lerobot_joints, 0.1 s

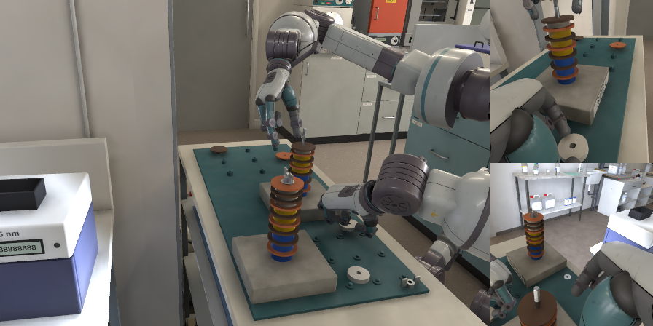R joints 14 108 28 118 108 -43 36, 670 -309 186, -6 42 -91, 99 13 -1, 44, tips 22 14 153, 22 102 155, 9 54 93. L joints 110 30 -74 96 108 -66 -10, 665 -100 23, -40 -13 -91, -22 97 -4, 19, tips 25 -30 133, 25 -84 135, 8 -55 81. Torso joints 272. Camera 1363 349 506, -60 -70 -39, -77 64 3
{"right_j1.pos": 14.4, "right_j2.pos": 107.7, "right_j3.pos": 27.8, "right_j4.pos": 118.2, "right_j5.pos": 108.4, "right_j6.pos": -43.0, "right_j7.pos": 35.5, "right_grip.pos": 37, "right_thumb_x.pos": 21.6, "right_thumb_y.pos": 13.8, "right_thumb_z.pos": 153.2, "right_index_x.pos": 21.6, "right_index_y.pos": 101.5, "right_index_z.pos": 154.9, "right_middle_x.pos": 8.8, "right_middle_y.pos": 54.4, "right_middle_z.pos": 93.0, "left_j1.pos": 110.3, "left_j2.pos": 29.6, "left_j3.pos": -73.7, "left_j4.pos": 96.0, "left_j5.pos": 108.2, "left_j6.pos": -66.0, "left_j7.pos": -10.3, "left_grip.pos": 16, "left_thumb_x.pos": 24.7, "left_thumb_y.pos": -30.2, "left_thumb_z.pos": 132.9, "left_index_x.pos": 25.5, "left_index_y.pos": -84.0, "left_index_z.pos": 135.0, "left_middle_x.pos": 8.4, "left_middle_y.pos": -55.4, "left_middle_z.pos": 81.2, "t1.pos": 272.5}

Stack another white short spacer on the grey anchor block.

{"right_j1.pos": 17.6, "right_j2.pos": 100.8, "right_j3.pos": 26.4, "right_j4.pos": 115.4, "right_j5.pos": 108.8, "right_j6.pos": -49.1, "right_j7.pos": 28.6, "right_grip.pos": 37, "right_thumb_x.pos": 22.2, "right_thumb_y.pos": 13.3, "right_thumb_z.pos": 153.2, "right_index_x.pos": 21.7, "right_index_y.pos": 101.4, "right_index_z.pos": 154.9, "right_middle_x.pos": 8.9, "right_middle_y.pos": 54.4, "right_middle_z.pos": 93.1, "left_j1.pos": 112.5, "left_j2.pos": 28.9, "left_j3.pos": -72.2, "left_j4.pos": 96.0, "left_j5.pos": 109.0, "left_j6.pos": -67.6, "left_j7.pos": -7.7, "left_grip.pos": 14, "left_thumb_x.pos": 23.7, "left_thumb_y.pos": -31.2, "left_thumb_z.pos": 132.9, "left_index_x.pos": 25.3, "left_index_y.pos": -81.8, "left_index_z.pos": 134.2, "left_middle_x.pos": 8.4, "left_middle_y.pos": -54.4, "left_middle_z.pos": 83.8, "t1.pos": 272.5}
